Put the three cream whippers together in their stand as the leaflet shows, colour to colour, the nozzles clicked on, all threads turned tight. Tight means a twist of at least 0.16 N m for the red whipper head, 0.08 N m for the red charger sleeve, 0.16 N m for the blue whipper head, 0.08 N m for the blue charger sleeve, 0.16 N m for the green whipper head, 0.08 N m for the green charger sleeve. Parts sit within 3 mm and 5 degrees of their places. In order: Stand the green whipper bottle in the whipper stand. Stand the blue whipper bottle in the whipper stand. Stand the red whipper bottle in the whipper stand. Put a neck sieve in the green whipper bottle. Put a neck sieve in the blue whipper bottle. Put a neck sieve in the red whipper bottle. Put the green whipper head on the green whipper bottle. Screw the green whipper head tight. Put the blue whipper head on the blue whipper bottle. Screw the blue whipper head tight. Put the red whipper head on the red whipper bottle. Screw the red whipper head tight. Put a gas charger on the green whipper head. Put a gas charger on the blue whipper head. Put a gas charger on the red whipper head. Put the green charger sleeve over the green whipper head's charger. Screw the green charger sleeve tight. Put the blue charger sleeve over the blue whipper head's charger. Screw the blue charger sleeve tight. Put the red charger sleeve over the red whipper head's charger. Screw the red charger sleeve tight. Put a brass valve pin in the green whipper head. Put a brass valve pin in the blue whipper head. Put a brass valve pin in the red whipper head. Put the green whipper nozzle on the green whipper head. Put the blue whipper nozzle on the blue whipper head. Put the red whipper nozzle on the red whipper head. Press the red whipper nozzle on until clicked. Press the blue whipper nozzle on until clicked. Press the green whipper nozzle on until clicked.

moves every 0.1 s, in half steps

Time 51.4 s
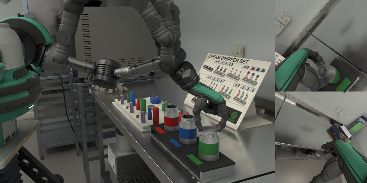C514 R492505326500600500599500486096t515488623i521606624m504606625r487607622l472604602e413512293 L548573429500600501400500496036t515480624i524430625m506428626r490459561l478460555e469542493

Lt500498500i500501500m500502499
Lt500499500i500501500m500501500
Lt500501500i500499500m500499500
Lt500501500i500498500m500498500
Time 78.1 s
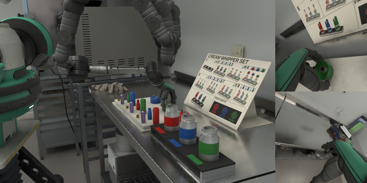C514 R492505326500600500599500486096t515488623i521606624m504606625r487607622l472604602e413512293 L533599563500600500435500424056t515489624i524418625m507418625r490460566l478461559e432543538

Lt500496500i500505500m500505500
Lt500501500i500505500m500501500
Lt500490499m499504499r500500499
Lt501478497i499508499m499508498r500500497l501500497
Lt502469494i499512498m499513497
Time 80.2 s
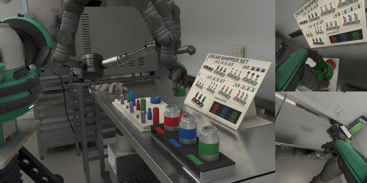C514 R492505326500600500599500486096t515488623i521606624m504606625r487607622l472604602e413512293 L539565509500600500444500417050t515486624i524422625m506420625r490458556l478458551e451541526

L514486384500494500500
L514486384500492500500
L513484386500492500500e553490426
L511486385500494500500e551476430
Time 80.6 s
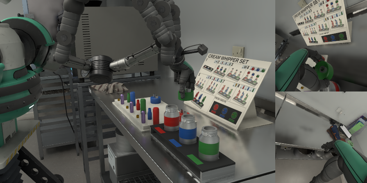C514 R492505326500600500599500486096t515488623i521606624m504606625r487607622l472604602e413512293 L542562486501600500449501414050t515486624i524422625m506420625r490458556l478458551e462541511

L512484383499494502500e548452438
L511486385500494500500e548440438
L513484386498494499500e543438430
L513486386498494499500e537448417
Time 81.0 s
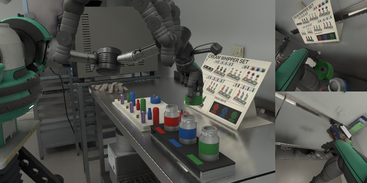C514 R492506326500600500599500486096t515488623i521606624m504606625r487607622l472604602e413512293 L544560463501600501453501412050t515486624i524422625m506420625r490458556l478458551e472531498

L511486385498492499500e530452405
L510492387500492500500e522452398
L510498391500492500500e513452395
L510510407e504462406
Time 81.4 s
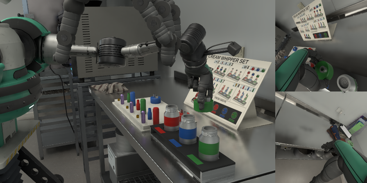C514 R492506326500600500599500486096t515488623i521606624m504606625r487607622l472604602e413512293 L547558440501600501458501409050t515486624i524422625m506420625r490458556l478458551e477521478

L508522429e499476424
L505536459e498492455
L503538483498500499500e499498481
L501528498
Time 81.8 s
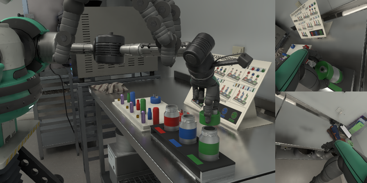C514 R492506326500600500599500486096t515488623i521606624m504606625r487607622l472604602e413512293 L548565430501600501459501409050t515486624i524422625m506420625r490458556l478458551e476518467

hold
hold
hold
hold
L499504502
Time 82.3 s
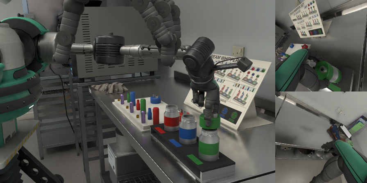C514 R492506326500600500599500486096t515488623i521606624m504606625r487607622l472604602e413512293 L548566430501600500459501409050t515486624i524422625m506420625r490458556l478458551e476518467

L499508502
L499512502e501498498
L500510500e502492497
L500510500e502494497
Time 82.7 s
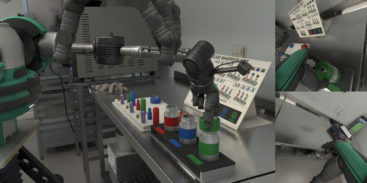C514 R492505326500600500599500486096t515488623i521606624m504606625r487607622l472604602e413512293 L548568430501600500459501409050t515486624i524422625m506420625r490458556l478458551e476518467

L499512502502500501500t503470493i497516497r500499500
L499510502
L500510500
L500508500m501514497
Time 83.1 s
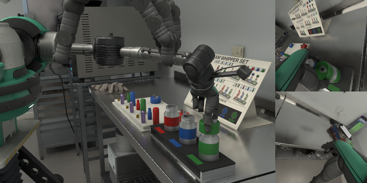C514 R492506326500600500599500486096t515488623i521606624m504606625r487607622l472604602e413512293 L548570431501600501459501409050t516486624i523421625m506420625r490457556l478458551e476518467

hold
L500498500
hold
hold
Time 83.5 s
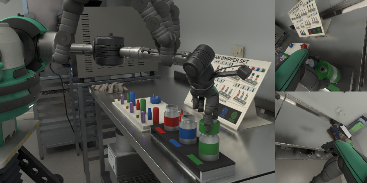C514 R492506326500600500599500486096t515488623i521606624m504606625r487607622l472604602e413512293 L548570431500600501459501409050t516486624i523421625m507420625r490457556l478458551e476518466

hold
hold
hold
L500502500500522500500
L498506499498546499500
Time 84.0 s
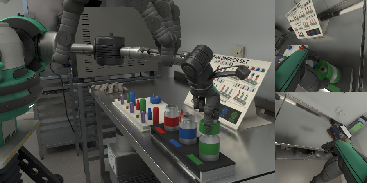C514 R492506326500600500599500486096t515488623i521606624m504606625r487607622l472604602e413512293 L548570430501600501450501413050t516486624i523421625m507420625r490457556l478458551e476519468

L497510501498578499500
L496512503499600502500e495502616
L496512503499614502500t500471493e488498619
L496512503499616502500e480498610
